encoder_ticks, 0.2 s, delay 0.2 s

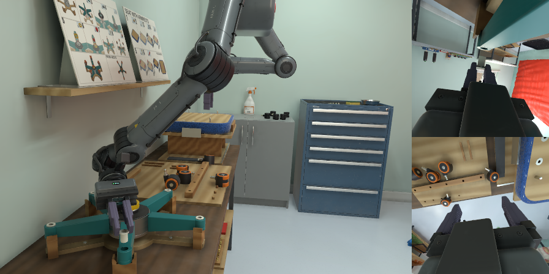R joints -43 16 -2 141 58 -102 -45, 170 -330 312, 0 0 -100, 0 -100 0, 94. L joints 0 37 -32 63 0 -97 -36, 231 577 129, -47 74 -49, -84 -54 -1, 19. Torso joints 660. Base. Camera -42 1246 474, 14 -97 -19, -99 -14 3
1554,2231,2023,3653,2713,890,1535,94,2051,2469,1683,2761,2049,950,1642,19,660,0,0,2048

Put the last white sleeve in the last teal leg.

1554,2231,2023,3654,2713,890,1535,94,2062,2460,1673,2734,2050,963,1646,0,660,0,0,2048
